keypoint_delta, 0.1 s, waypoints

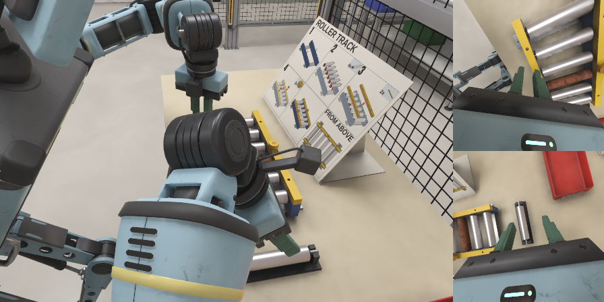R 97 387 281, 52 85 11, 20 0 -98, 55. L -45 441 645, -1 100 0, 91 1 -42, 19. Base. Camera 564, 2 65 76, 100 -4 0

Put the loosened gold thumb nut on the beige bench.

R500500500501500500500499500 L503499493500500491499500508 B500500500
